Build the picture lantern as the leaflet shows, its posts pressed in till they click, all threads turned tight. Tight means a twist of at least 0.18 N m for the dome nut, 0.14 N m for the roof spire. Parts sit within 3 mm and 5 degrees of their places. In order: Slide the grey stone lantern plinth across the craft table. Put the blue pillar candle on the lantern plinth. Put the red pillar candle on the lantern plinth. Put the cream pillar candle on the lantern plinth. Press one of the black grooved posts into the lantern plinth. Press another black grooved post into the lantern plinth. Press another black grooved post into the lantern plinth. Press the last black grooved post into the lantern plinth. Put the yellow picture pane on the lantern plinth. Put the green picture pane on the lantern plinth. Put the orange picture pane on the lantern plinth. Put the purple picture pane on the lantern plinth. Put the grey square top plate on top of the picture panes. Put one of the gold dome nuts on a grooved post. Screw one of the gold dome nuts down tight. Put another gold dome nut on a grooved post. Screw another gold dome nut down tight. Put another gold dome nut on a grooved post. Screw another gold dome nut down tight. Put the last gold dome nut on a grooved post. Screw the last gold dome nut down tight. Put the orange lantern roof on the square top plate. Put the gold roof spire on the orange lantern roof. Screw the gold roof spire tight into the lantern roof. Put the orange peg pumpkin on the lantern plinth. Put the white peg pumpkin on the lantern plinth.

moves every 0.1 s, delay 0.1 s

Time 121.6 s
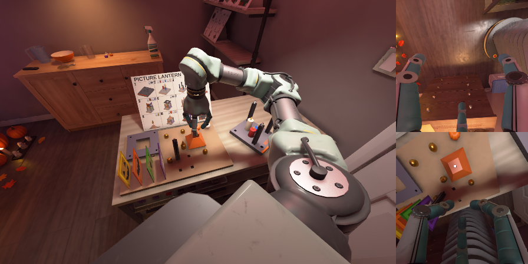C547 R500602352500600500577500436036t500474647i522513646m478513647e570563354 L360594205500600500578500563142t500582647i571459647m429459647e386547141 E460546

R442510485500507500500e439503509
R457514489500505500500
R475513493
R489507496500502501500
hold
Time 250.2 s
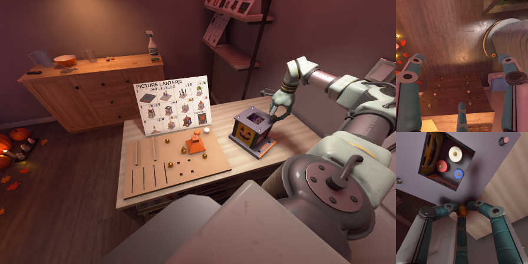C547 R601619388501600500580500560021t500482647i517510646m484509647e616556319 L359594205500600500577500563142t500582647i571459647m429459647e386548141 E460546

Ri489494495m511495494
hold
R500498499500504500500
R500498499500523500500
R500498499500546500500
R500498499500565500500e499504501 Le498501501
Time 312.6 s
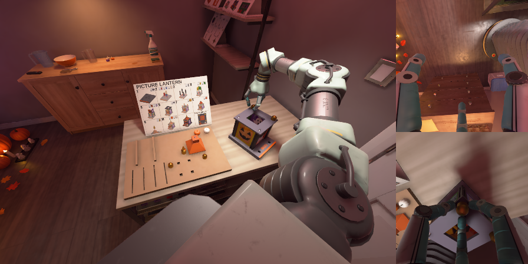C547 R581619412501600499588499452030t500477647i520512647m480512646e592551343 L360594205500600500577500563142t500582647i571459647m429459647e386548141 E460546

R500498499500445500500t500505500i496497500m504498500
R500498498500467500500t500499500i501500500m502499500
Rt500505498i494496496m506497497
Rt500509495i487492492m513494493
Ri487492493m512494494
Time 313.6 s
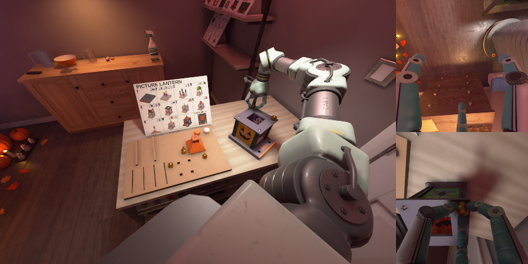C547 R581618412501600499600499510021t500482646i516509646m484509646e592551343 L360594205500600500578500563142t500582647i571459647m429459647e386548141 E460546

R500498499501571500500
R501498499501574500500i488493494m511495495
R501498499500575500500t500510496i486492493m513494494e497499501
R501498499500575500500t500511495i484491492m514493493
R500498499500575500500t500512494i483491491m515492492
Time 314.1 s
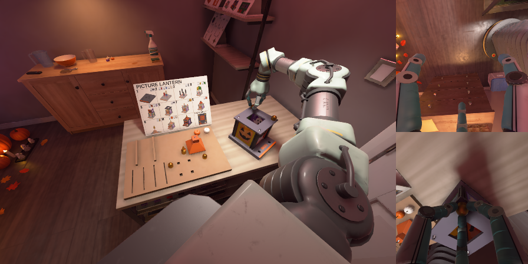C547 R582619412500600499567499426020t500482646i516509646m484509646e592552343 L360594205500600500577500563142t500582647i571459647m429459647e386548141 E460546

R500499499500575500500
R500498498500574500500t500512495
R500498498500566500500
R500498498500557500500
R500498498500549500500
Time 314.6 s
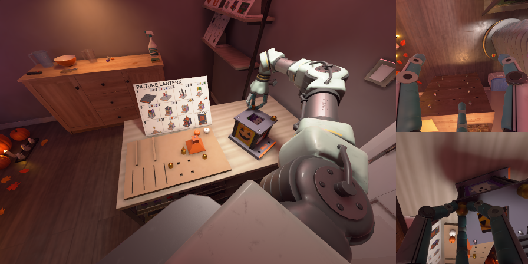C547 R581619412500600499478499403020t500482646i516509646m485509646e592552343 L360595205500600500577500563142t500582647i571459647m429459647e386548141 E460546

R500498498500545500500t500508496i488494494m509495495
R500498498500544500500
R500498498500543500500
R500498498500543500500
R500498498500543500500
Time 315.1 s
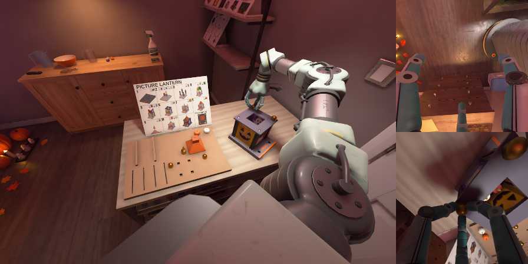C547 R581619412500600499426499433020t500482646i516509646m484509646e592553342 L360595205500600500577500563142t500582647i571459647m429459647e386548141 E460546

R500498498500543500500
R500498498500543500500e498498500
R500498498500543500500
R500498499500542500500i486495494m510494495
R500498499500535500500t500510496i484495493m511492494
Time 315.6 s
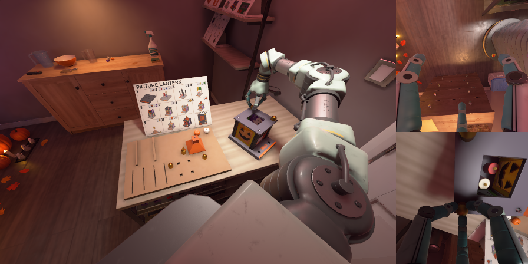C547 R582619412500600500401500484020t500482646i517507646m485511646e593553342 L360595205500600500577500563142t500582647i571459647m429459647e386548141 E460546

R499498499500527500500t500511495i482495491m512490493
R499498499501520500500i481496491m512488492
R499498499500516500500i481497491m512487492
R500499499500495500500
hold
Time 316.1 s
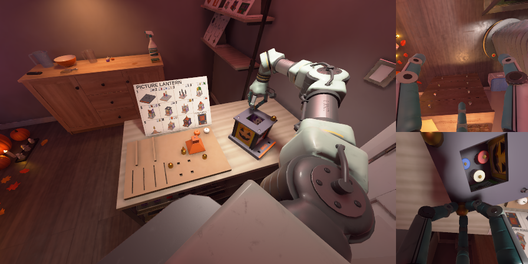C547 R581619412500600500401500517020t500483646i517506646m486512646e593553342 L359595205500600500577500563142t500582647i571459647m429459647e386548141 E460546

Rt501511495i481498491m511486492
hold
hold
R500500500500505500500t501514493i479496489m516485489
R500500500500511500500t501522488i470490480m526480480
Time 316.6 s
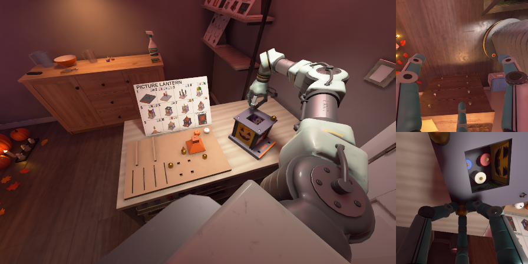C547 R582619412500600500400500508019t500483646i515507646m484510646e592553343 L359595205500600500577500563142t500582647i571459647m429459647e386548141 E460546

R500501500500518500500t501525486i467488477m528478477
R500500500500522500500i467489477
R500500500500525500500t501524486m528477477
R500500500500525500500t501524486
R500500500501521500500
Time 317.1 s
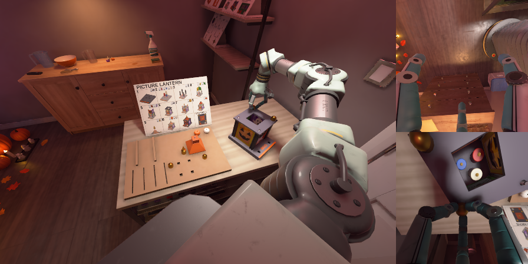C547 R582619412500600499405500532018t500483645i515506645m486511645e592553343 L359595205500600500577500563142t500582647i571459647m429459647e386548141 E460546

R500500500501516500500t501524486i466491477m526475477
R500501500500512500500
R500501500500510501500t501524486i465493477m524473477
R500501500500510501500
R501500500500510500500t501524486i465494477m523472477
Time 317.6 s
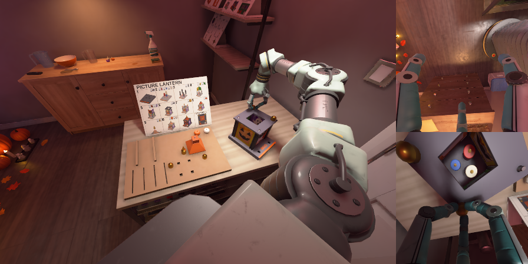C547 R581619412500600500413500550018t500483645i515505645m487512645e592554343 L359595205500600500577500563142t500582647i571459647m429459647e386548141 E460546

R501501500500510500500
R501499500500498500500t501524486i465495477m523471477
hold
Rt501524485m523470476
hold
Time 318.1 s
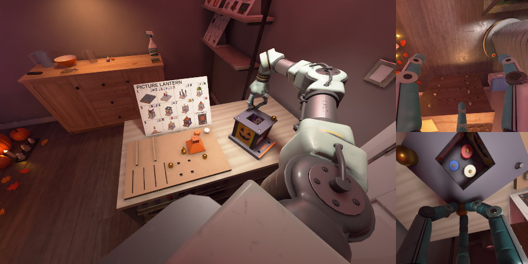C547 R581619412500600499415500552018t500483645i514506645m487512645e592554343 L359595205500600500577500563142t500582647i571459647m429459647e386548141 E460546

Rt501525486i465495478m523469476
R501499499t501525485i466495478m523469475
hold
hold
Rt501525485m526475476
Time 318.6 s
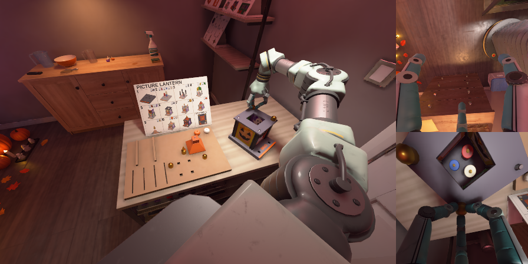C547 R581619412500600500414500551017t500483646i507513643m483502644e593554343 L360595205500600500577500563142t500582647i571459647m429459647e386548141 E460546

Ri482474481m530499483
Rt500522487i497479494m523503490
Ri502486500m523503489
R496498501t500521487i499487497m523502488
Rt500519488i500491497m520501488
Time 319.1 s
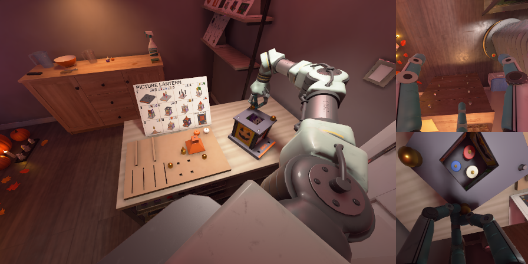C547 R582619411500600499415500552010t500488645i488505632m491490638e592554343 L359595205500600500577500563142t500582647i571459647m429459647e385548141 E460546

Rt500508494i511498504m509507497
Rt500493500i527507512m492516506
Rt500483503i534512514m483521509
Rt500482503i539514515m483520509
Rt500489502i543517515
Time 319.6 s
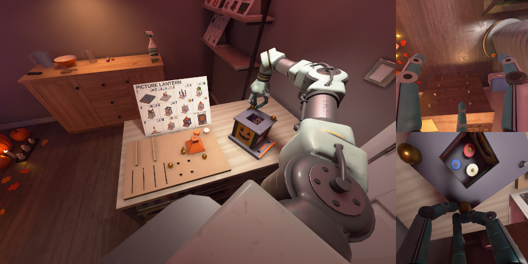C547 R582618412500600500415500552016t500478646i495505633m481503644e592554342 L359595205500600500577500563142t500582647i571459647m429459647e385548141 E460546

Rt500497500i543514513m497507501
Rt500501500i521504505
Ri498496500
Ri488494498
Ri488495498
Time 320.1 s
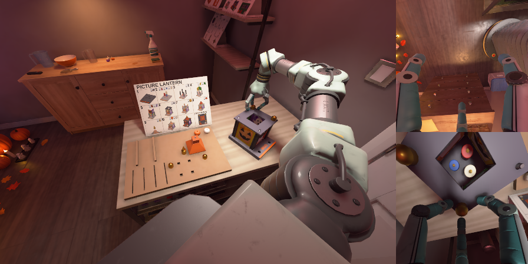C547 R582619412500600500414500551046t500472647i533518648m476513646e593554342 L360595205500600500577500563142t500582647i571459647m429459647e386548141 E460546

Rt500501499i493497499m501501500
hold
Rm501500500
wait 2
R500486499
R497474497500498500500
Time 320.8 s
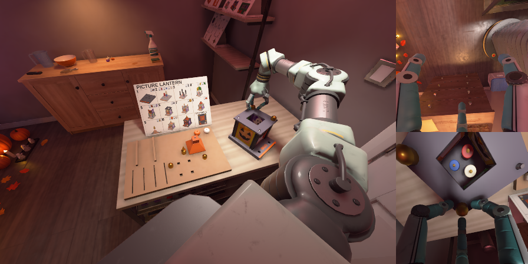C547 R581619412500600500414500551038t500473646i524514647m477513646e593554342 L360595205500600500577500563142t500582647i571459647m429459647e386548141 E460546

R483466488500492500500
R467469478500485500500
R452480468500479500500
R444493463500476500500
R441504460500475500500
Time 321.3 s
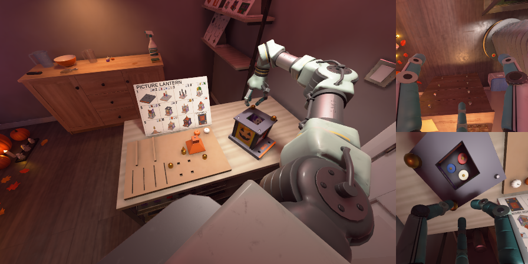C547 R574610407500600500409500541038t500473646i524514647m477513646e596551340 L360595205500600500577500563142t500582647i571459647m429459647e386548141 E460546

R439510459500475500500
R439513459500475501500
R439513459499475501500
R439514459499475501500
R439513459499475501500e480497513
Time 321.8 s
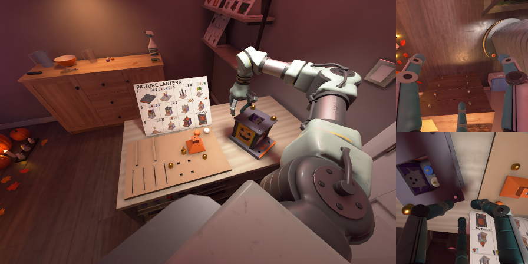C547 R550613393500600500400500508038t500473646i524514647m477513646e597552339 L360595205500600500577500563142t500582647i571459647m429459647e386548141 E460546

R438514460500475501500
R439514460500475501500
R439514460500475501500
R440514459499475500500
R439514459500475500500
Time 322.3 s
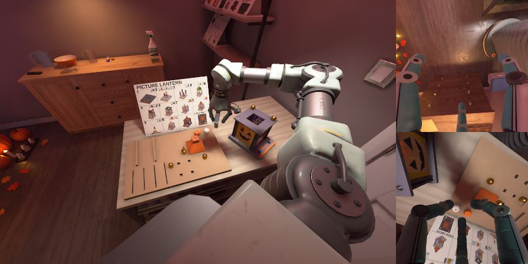C547 R526619378500600500403500475038t500473646i524514647m477513646e588552345 L360595205500600500577500563142t500582647i571459647m429459647e386548141 E460546

R439514460500475501500
R439514460500475501500e448503520
R440514460500475501500e444503519
R440514460500475500500e440503517
R440515460500475501500e437505514
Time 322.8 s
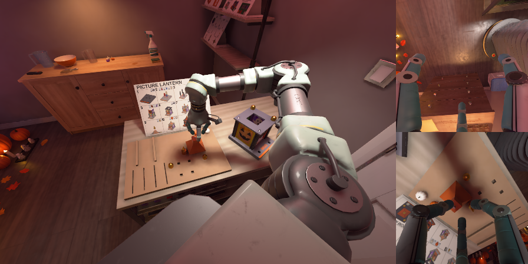C547 R502625363500600500417500444038t500473646i524514647m477513646e571553354 L360595205500600500577500563142t500582647i571459647m429459647e386548141 E460546

R441518460500475501500
R443523462500475501500
R448532465500475500500
R456542470500475500500
R470545479500479500500
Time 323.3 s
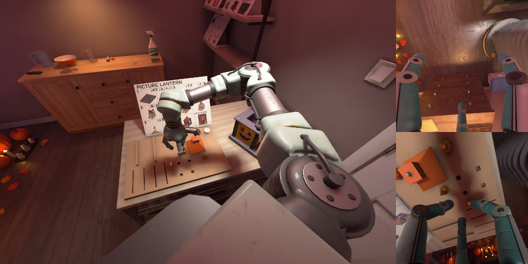C547 R479633349500600500440500420038t500473646i524514647m477513646e547556358 L360595205500600500577500563142t500582647i571459647m429459647e387548141 E460546

R483541488500484501500
R493528495
R499515498500495501500
hold
hold
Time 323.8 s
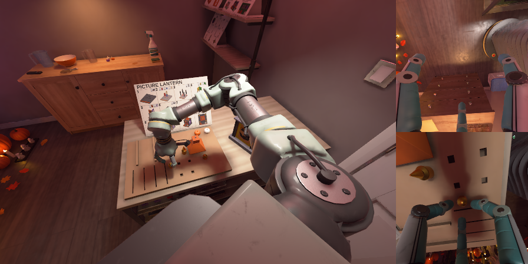C547 R471647343500600500458500409038t500473646i524514647m477513646e536565358 L360595205500600500577500563142t500582647i571459647m429459647e387547141 E460546

hold
hold
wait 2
R502499501
hold
R502499501
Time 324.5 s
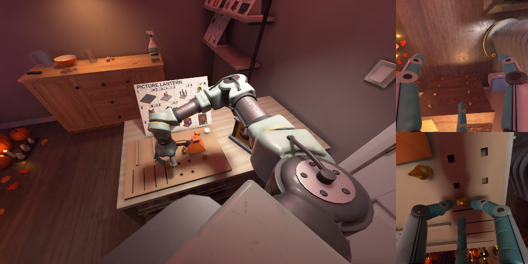C547 R471648343500600500459500409038t500473646i524514647m477513646e536565358 L360595205500600500577500563142t500582647i571459647m429459647e387548141 E460546

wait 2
R501509500
R501519499t500503500i497498500m503498500
R501525499t500504500i496498500m504498500
R502523499i496497500m504498500
R501515500t500504500i496497500m504498500
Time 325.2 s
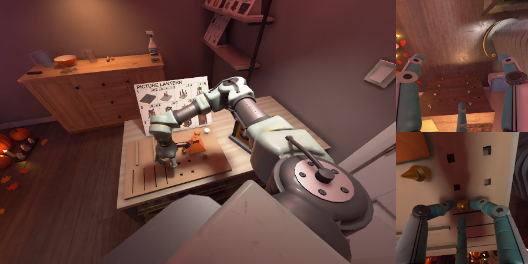C547 R471652344500600500459500409034t500475646i522513647m478512646e535568357 L360595205500600500577500563142t500582647i571459647m429459647e387548141 E460546

Rt500504500i496497500m504498500
Rt500504500i496498500m504498500
Rt500504500i495498500m504498500
Rt500504500i499500500m504497500
Rt500501500i498499499m502499499
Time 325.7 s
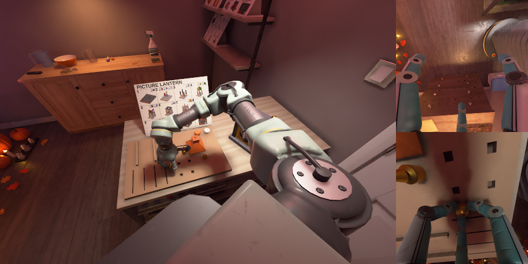C547 R471656344500600500459500409023t500481647i517510647m483510647e535571357 L360595205500600500577500563142t500582647i571459647m429459647e387548141 E460546

R502500500t500505498i492496496m508496496
Rt500509495i486492492m513493492
Rt500508496i487493494m512493494
hold
Rm510494495
Ri489494495
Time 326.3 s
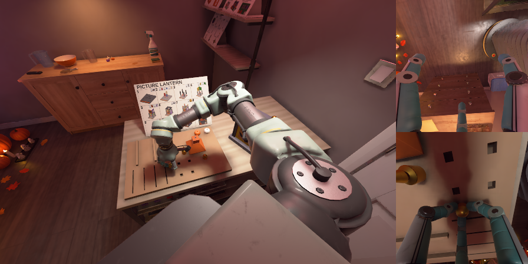C547 R471656344500600500459500409020t500482646i516509646m485509646e535571357 L360595205500600500577500563142t500582647i571459647m429459647e387548141 E460546

R502497500m511495495
R508488502500498500500
R517477504500494500500
R534468508500487500500e533472505
R550465512500480500500e550467504
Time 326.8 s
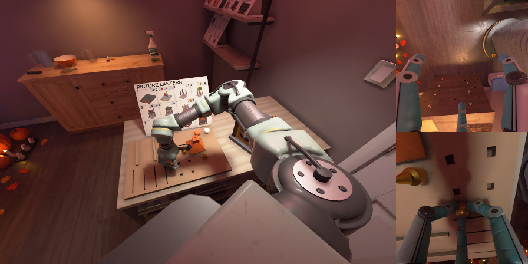C547 R473654344500600500460500408020t500482646i516509646m485509646e537569357 L360595205501600500577500563142t500582647i571459647m429459647e387548141 E460546

R562466515500476500500t500509496i487493494m512493494e561469500
R569469516499474500500t500510495i485492492m514493492e569472495
R571471516499474500500t500511495i484491492m515492492e572475490
R571472517499473500500e573478483
R571473517500473500500i484491491e573482478
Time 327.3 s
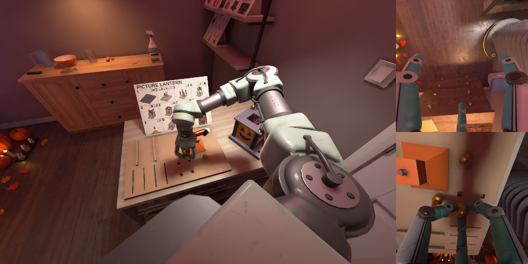C547 R494642349500600500489500401019t500483646i516509646m485509646e560557357 L360595205500600500578500563142t500582647i571459647m429459647e387548141 E460546

R571473517500473500500e571484473
R571472517500473500500e569490468
R571472516500473499500
R571472516500473499500
R571473516500473499500
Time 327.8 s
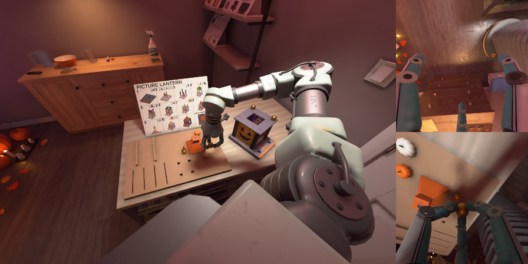C547 R521631356500600500524500403019t500483646i516509646m485508646e588551345 L360595205500600500577500563142t500582647i571459647m429459647e386548141 E460546

R571473517500473500500
R571473516500472500500
R571473517500472500500
R571473516500472499500
R571474517500473499500
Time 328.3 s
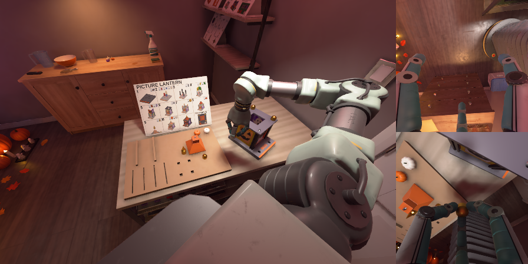C547 R548621362499600500557500418019t500483646i516509646m485508646e610557327 L360595205500600500577500563142t500582647i571459647m429459647e386548141 E460546

R570476516500474499500
R561485515500477499500e516508476
R548493511500481499500
R530499507
hold
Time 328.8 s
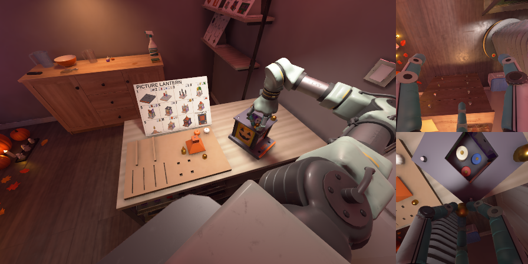C547 R573614368499600499580500441019t500483646i516509646m485508646e619562315 L359595205500600500578500563142t500582647i571459647m429459647e386548141 E460546

R506500501
hold
hold
hold
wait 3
R499498498
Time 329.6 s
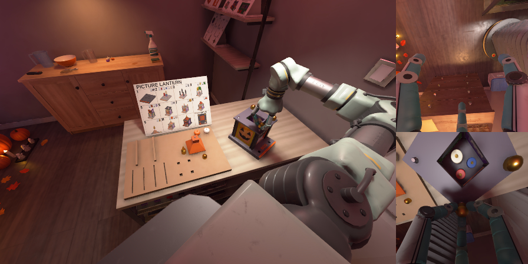C547 R577614369500600499583499445019t500483646i516509646m485508646e619562314 L359595205500600500577500563142t500582647i571459647m429459647e386548141 E460546

hold
hold
R500499499
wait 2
R501506499
R501511498
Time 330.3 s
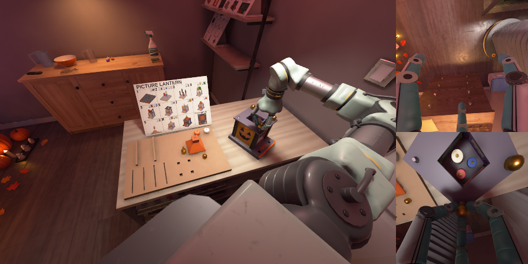C547 R577614369500600499583499445019t500483646i516509646m485508646e619562314 L359595205500600500577500563142t500582647i571459647m429459647e386548141 E460546

R501512498
hold
R501502499
hold
hold
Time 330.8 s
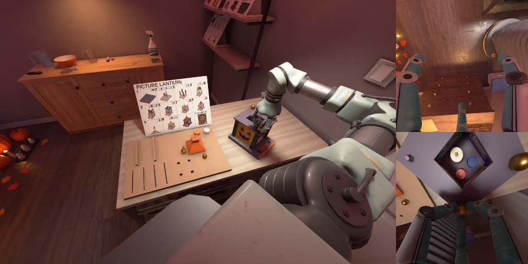C547 R577618368500600499583499445019t500483646i516509646m485508646e620563313 L359595205500600500577500563142t500582647i571459647m429459647e386548141 E460546

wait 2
R500500499m515494492
R500502499
R500504499
R501505499
R501506499
R501506499
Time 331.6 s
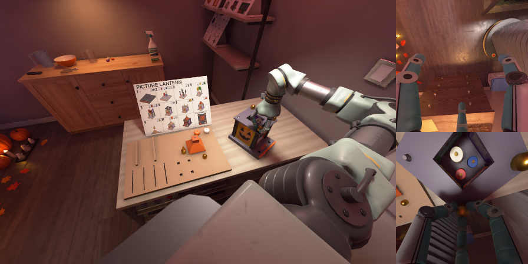C547 R577619368500600499583499445019t500483646i516509646m485509646e620563313 L359595205500600500577500563142t500582647i571459647m429459647e386548141 E460546

R501499499
R501498500
R501498500
hold
hold
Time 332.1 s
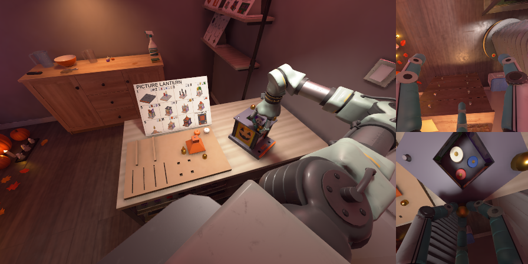C547 R577619368500600499583499445019t500483645i516509646m485509645e620563313 L359595205500600500578500563142t500582647i571459647m429459647e386548141 E460546

hold
R501499499501520500500t500511495i484492492m514492493
R501499499500541500500
R501499499500560500500e499508500
R501499499500568500500
R501499499500570500500
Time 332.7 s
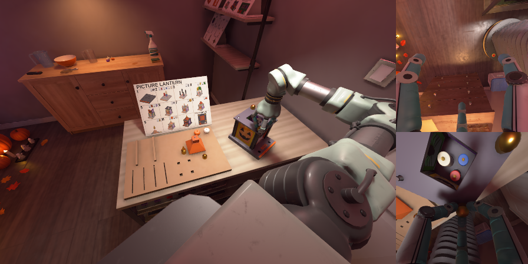C547 R577619368500600499555499416019t500483645i516509646m485509646e620563313 L359595205500600500577500563142t500582647i571459647m429459647e386548141 E460546

R501499499500570500500e498510501
R501499499500570500500
R501499499500571500500
R501499499500571500500e499511499
R501499499500571500500
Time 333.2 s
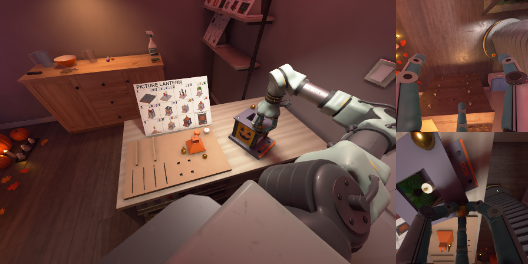C547 R577619369500600500465500406019t500483645i516509646m485509646e619567313 L359595205500600500577500563142t500582647i571459647m429459647e386548141 E460546

R501499499500570500500
R501499499500570500500
R501499498500570500500e500500500
R500499498500571500500
R500499498500571500500
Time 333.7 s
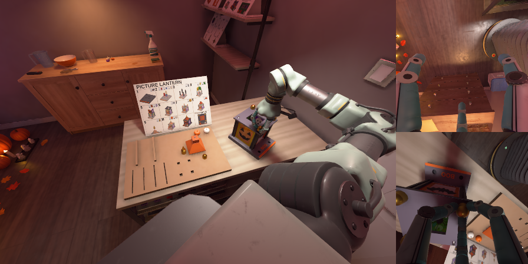C547 R577619369500600500404500473019t500483645i516509646m485509646e619570313 L359595205500600500577500563142t500582647i571459647m429459647e386548141 E460546

R500499499500571500500e499499502
R500499499500571500500
R500499499500570500500
R500499499500570500500
R500499499500563500500t500508496i487494494m511495495
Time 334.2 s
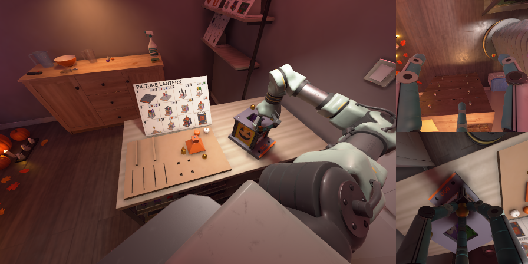C547 R577619369500600500421500562019t500483645i516509646m485509646e619570313 L359595205500600500578500563142t500582647i571459647m429459647e386548141 E460546

R500499499500527500500t500503499i496498499m504498499
R500499499500485501500t500499500i501500500m499500500e500499500
R500499499500449501500t500498500i502501500m498501500
R500499499500431501500t500497500i503502500m498502500
R501499499501425500500e502488500
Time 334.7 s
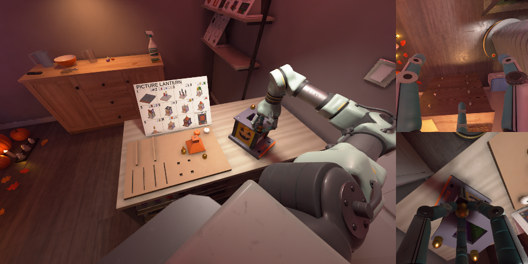C547 R577619369500600500427500568024t500480646i517510646m482509646e619571313 L359595205500600500577500563142t500582647i571459647m429459647e386548141 E460546

R501499499501423500500m499501500
R500499499501423500500m499501500
R500498499500423500500t500498500i501501500m498501500e501490501
R500498500500423500500
R500498500500423500500m498501500
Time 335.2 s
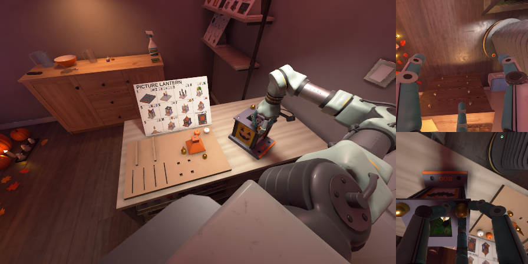C547 R577619368499600500404499473028t500478646i520511647m481511646e620566312 L359595205500600500577500563142t500582647i571459647m429459647e386548141 E460546

R501499499500423500500t500499501i501500500e500490502
R501499499500423500500
R501499499500423500500
R500499499500423500500e500493501
R500499499500423500500
